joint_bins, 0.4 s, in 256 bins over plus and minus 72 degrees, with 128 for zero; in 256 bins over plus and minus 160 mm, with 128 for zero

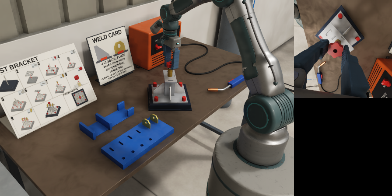R joints 0 33 89 0 58 86, 626 -4 1012, -1 0 -100, 100 6 -1, 40. Torso joints 187. Base. Camera -409 708 1640, 72 -42 -55, -49 -87 1

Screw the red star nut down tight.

130 127 130 128 127 201 85 128 128 128 128
